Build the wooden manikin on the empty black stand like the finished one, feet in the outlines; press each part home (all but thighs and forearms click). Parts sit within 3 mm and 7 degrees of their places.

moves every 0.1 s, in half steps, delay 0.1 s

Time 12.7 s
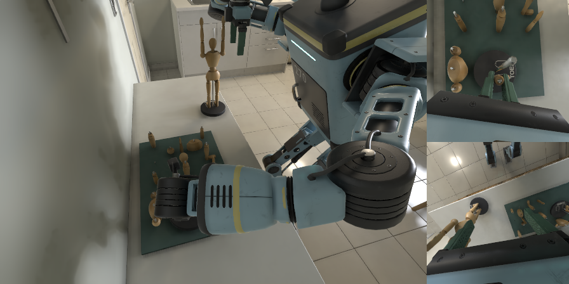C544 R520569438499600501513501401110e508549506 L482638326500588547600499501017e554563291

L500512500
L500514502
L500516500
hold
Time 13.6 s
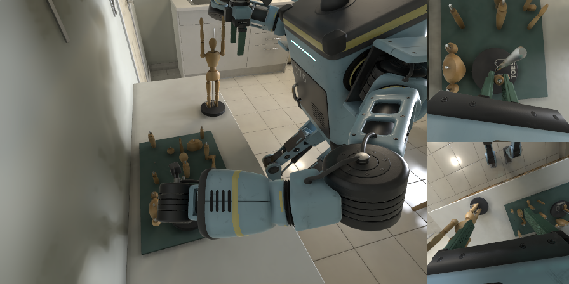C544 R520569438499600501513501401110e508549506 L482642325500588547600499501017e553565291

L500516502
L500522504
L500528504
L500528504
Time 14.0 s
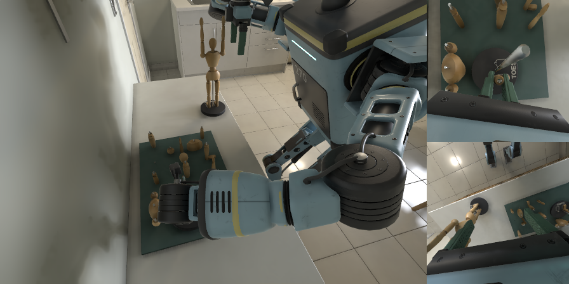C544 R521569438499600501513501401110e508549506 L482642326500588547600500501017e553566292

hold
hold
L502510500
L500496498
L500492498
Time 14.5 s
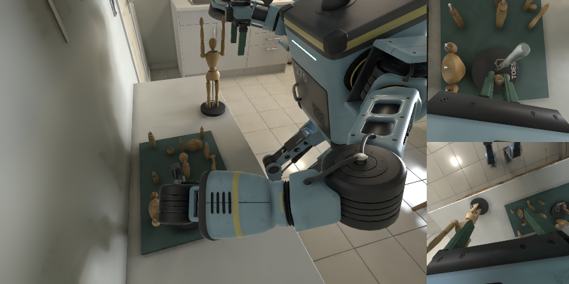C544 R520569438499600501513501401110e508549506 L482642326500588547600500501017e553566291

hold
hold
hold
L500492500500500500513
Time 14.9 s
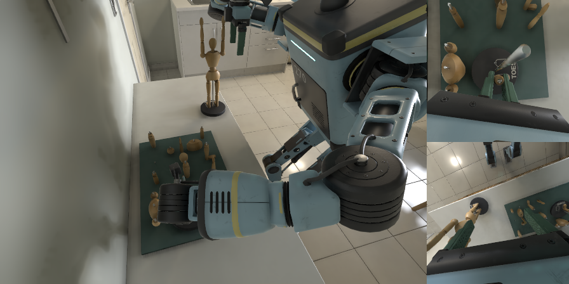C544 R520569438499600501513501401110e508549506 L482642326500588547600499501017e553566291

hold
hold
hold
hold
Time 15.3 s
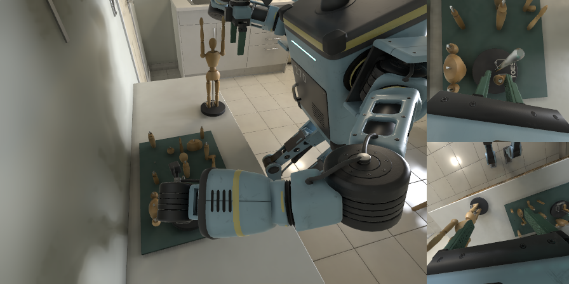C544 R520569438499600501513501401110e508549506 L482641325500588547600500501030e553565291

hold
hold
L500478500e502484498
L500454500e508472495
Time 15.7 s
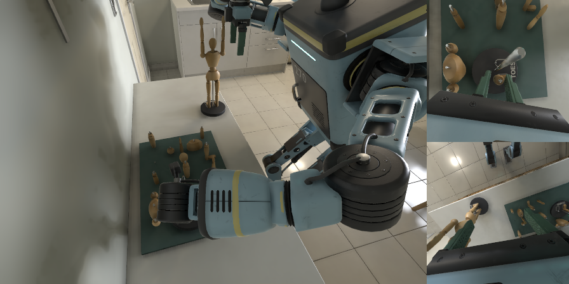C544 R520569438499600501513501401110e508549506 L482640325500588547600499501030e553564291

L500430500e510462493
L500420500498500500506
L500406496488496499500
L500400496478494499500
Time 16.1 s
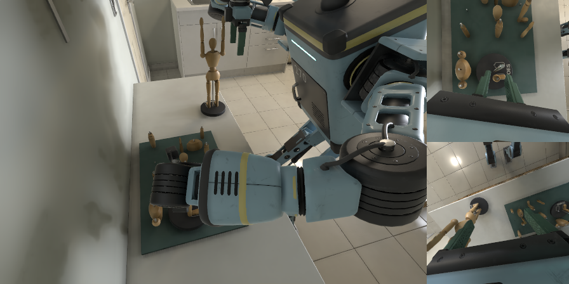C544 R520569438499600501513501401110e508549506 L482625325500589546600499501036e555558290

L500408504474494498500
L501424516474496498500
L505448540472494498500
L508470563470492498500e476448533
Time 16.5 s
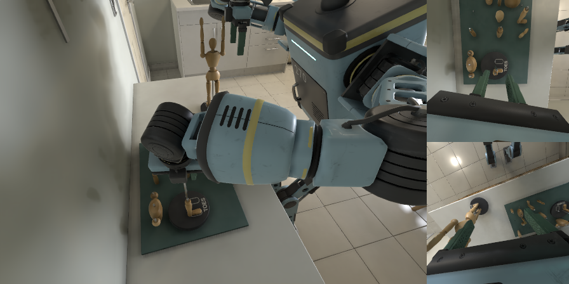C544 R520569438499600501513501401110e508549506 L482606329499597525600500507036e555544292

L509490579466492498500
L511504585464492496500
L513514583464492496500
L515520579466492496500
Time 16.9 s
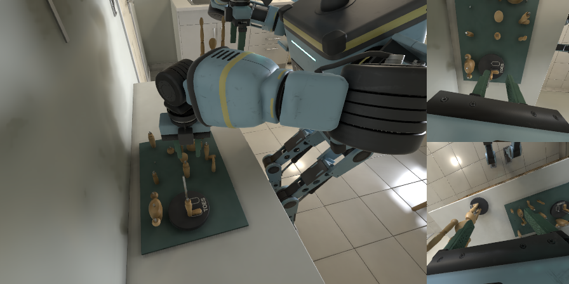C544 R520569438499600501513501401110e508549506 L484606346500600499599500513036e546535304

L517526577466492494500
L517530577464492494500e437482604
L517536577464492494500e441490613
L519540579464492494500
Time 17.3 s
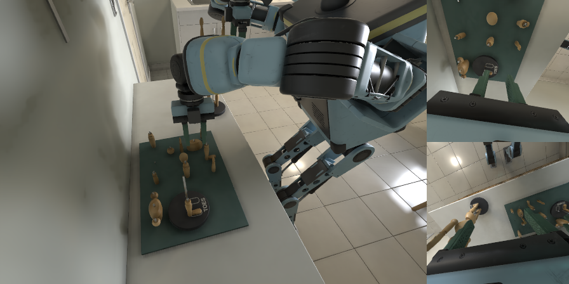C544 R520569438499600501513501401110e508548506 L487612363505596473598500518036e533531325

L521548577466492492500
L521550573468492494500
L520554561472492494500
L517554549478494495500
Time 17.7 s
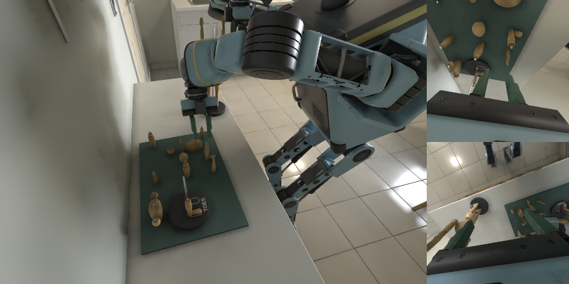C544 R520569438499600501513501401110e508549506 L492623378512587452597500524036e524538349

L510552533484496495500
L505544518488498497500
L503526508
L502510502
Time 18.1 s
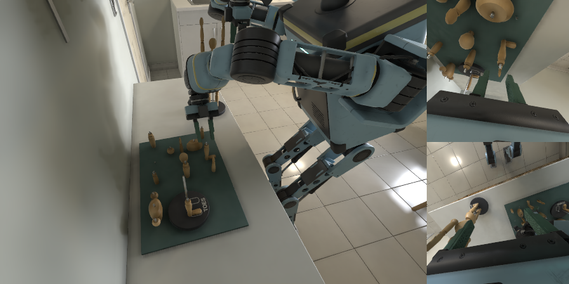C544 R520569438499600501513501401110e508549506 L494631383515581444596500526036e521546359

hold
hold
L498522500
L498542500
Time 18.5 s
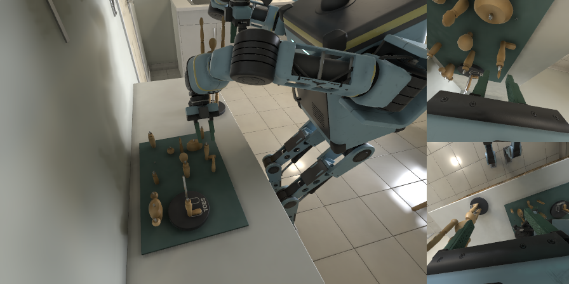C544 R520569438499600501513501401110e508548506 L493633383515582444596500526036e521547359

L500554498e494548496
L500550500e494548498
L500544500
L500532500
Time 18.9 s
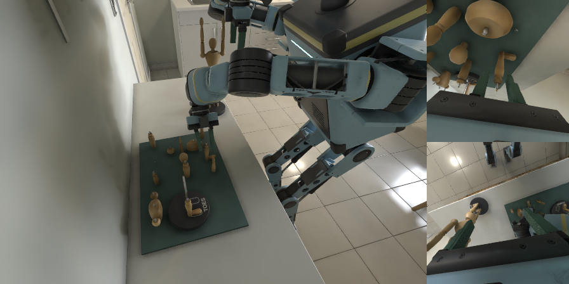C544 R520569438499600501513501401110e508549506 L494643383515582444596500526036e520555359

L500518500
hold
hold
L500500500500500500464
hold
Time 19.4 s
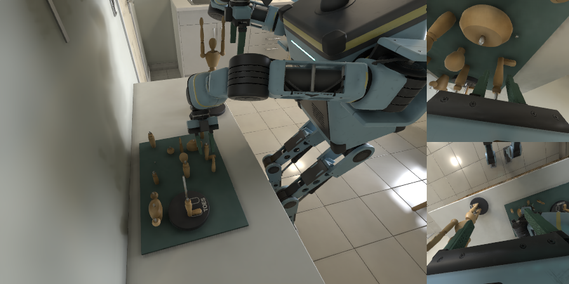C544 R520569438499600501513501401110e508549506 L494646383515582444596500526036e520558360

hold
hold
hold
hold
L500478500
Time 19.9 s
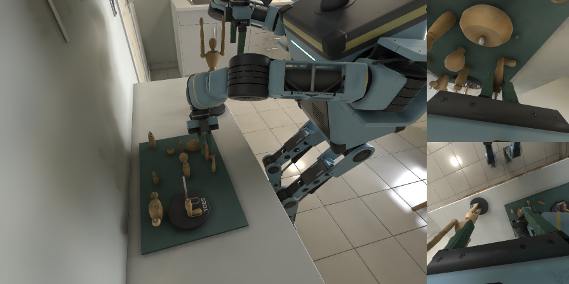C544 R520569438499600501513501401110e508549506 L493646383515582444596500526017e520558360

L498454498
L497436492
L493428482
L482430463
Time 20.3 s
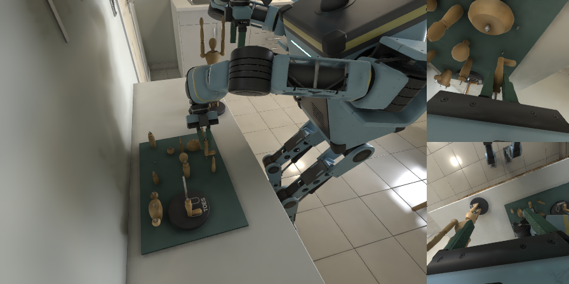C544 R520569438499600501513501401110e508549506 L493636382515582444597500526017e521550356

L476440442
L471462422
L468482408
L468502402e512494443
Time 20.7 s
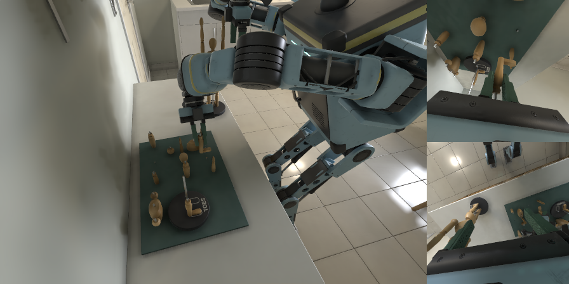C544 R520569438499600501513501401110e508549506 L488625368515582445596500526017e523544345

L470512402e510510442
L474522404e510526438
L478532408e512530443
L481534419e511538449
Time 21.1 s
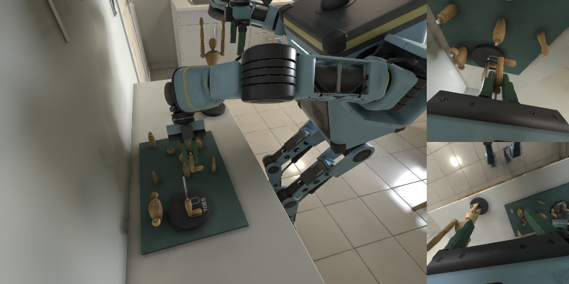C544 R520569438499600501513501401110e508549506 L482629347516582445596499527017e525548332

L486532431e511536457
L491530445
L496530462
L497518480
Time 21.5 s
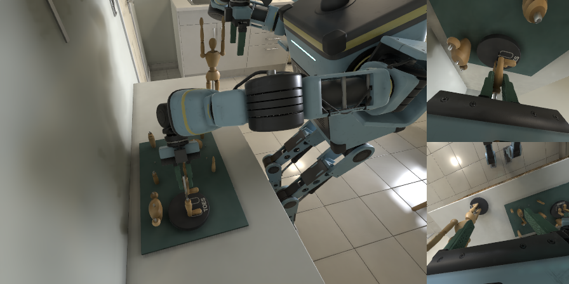C544 R520569438499600501513501401110e508549506 L479636334516582444596499526017e527554326

hold
hold
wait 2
L500502502
L500504504
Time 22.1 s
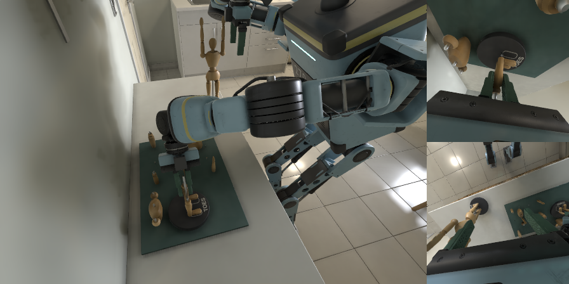C544 R520569438499600501513501401110e508549506 L479637332515582444596500526017e527555325

L500508502
L500512500
L500516500
L500516500
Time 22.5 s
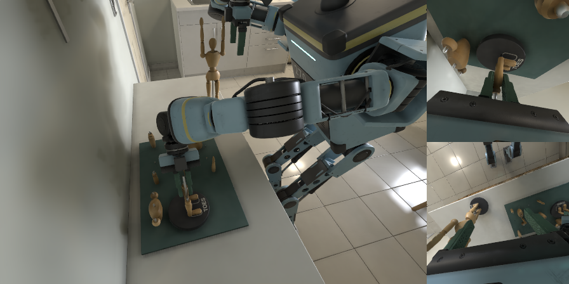C544 R520569438499600501513501401110e508549506 L479639332516582444596500526017e526556326

hold
L500502500
hold
hold
L500508500
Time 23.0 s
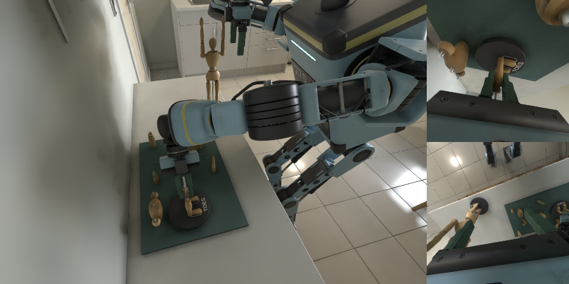C544 R520569438499600501513501401110e508549506 L479641332515582444596500526017e526557326

L500516498e502520494
L500520496e502522494
L502526494e502524492
hold
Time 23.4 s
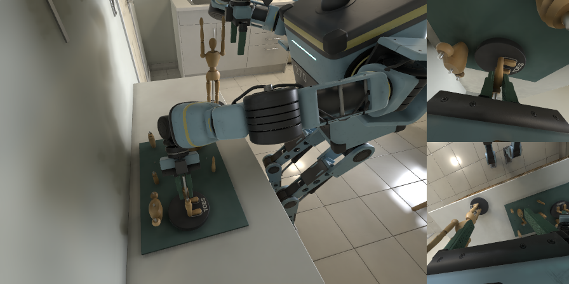C544 R521569439499600501513501401110e508549506 L479642332515581444596500527017e526559326

L500526496
hold
hold
L500510498
L500496500
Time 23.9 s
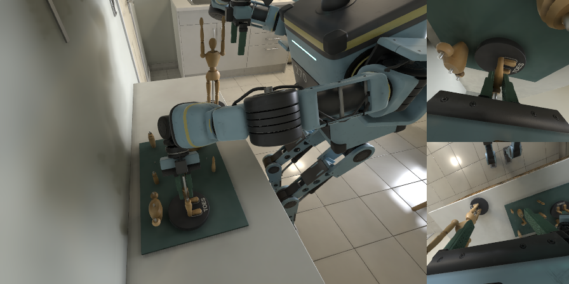C544 R521569439499600501513501401110e508549506 L479642332515581443596500527017e526560325

L500494500
hold
hold
hold
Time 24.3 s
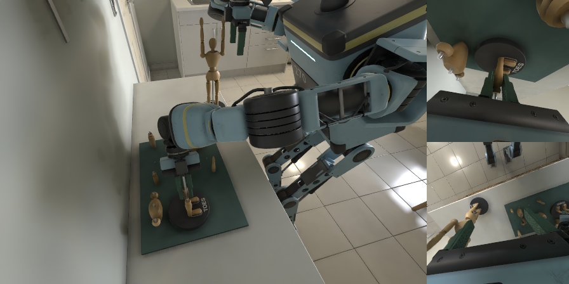C544 R520569438499600501513501401110e508549506 L479642332515582445596500526017e527560324

L498492502500502500513
hold
L502498502
hold
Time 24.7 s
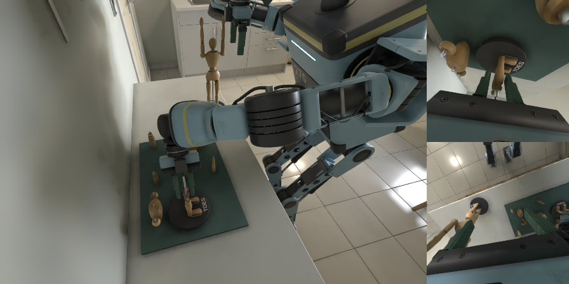C544 R520569438499600501513501401110e508549506 L479641332515582444597500526030e527559324

hold
hold
L500500500
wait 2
L500478500
L500454500
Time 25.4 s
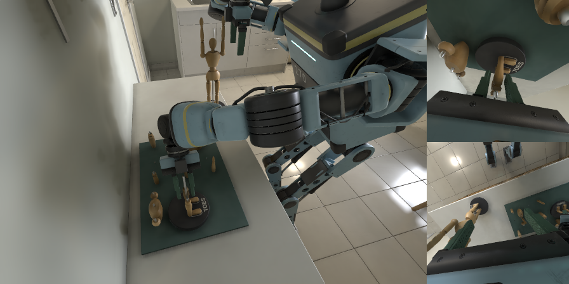C544 R520569438499600501513501401110e508549506 L479641332515582444597500526030e527559324

L500432500
L502428504
L498446528508500501500
L495476554518500503509
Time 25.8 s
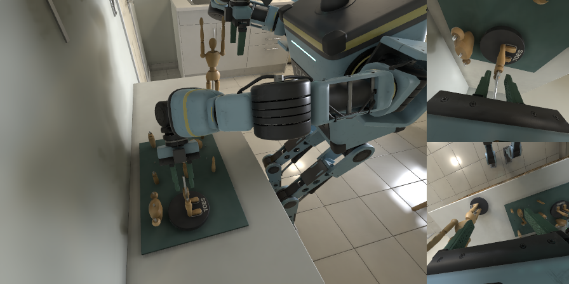C544 R520569438499600501513501401110e508549506 L479628333515582445597500526030e529552322

L491500576528500506500
L491516586534500508500
L491524586534500508500
L491526582532500508500
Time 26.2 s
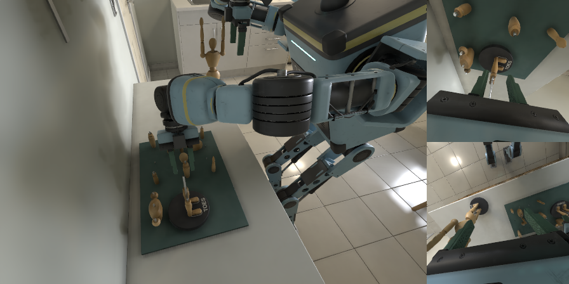C544 R520569438499600501513501401110e508549506 L477627350510592463597499526039e528553323

L494528566526498508500
L495528548518498505500
L498520524510500503500
L499508508
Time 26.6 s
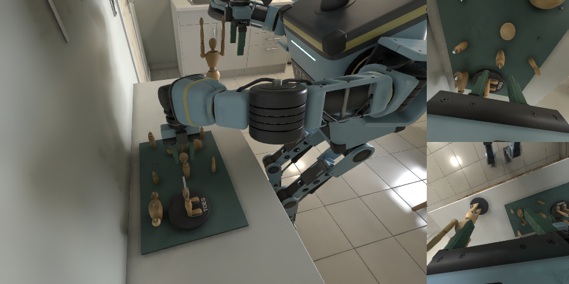C544 R520569438499600501513501401110e508549506 L476633362506598479597499526039e527557324

hold
hold
L500522500e498504506
L498544500
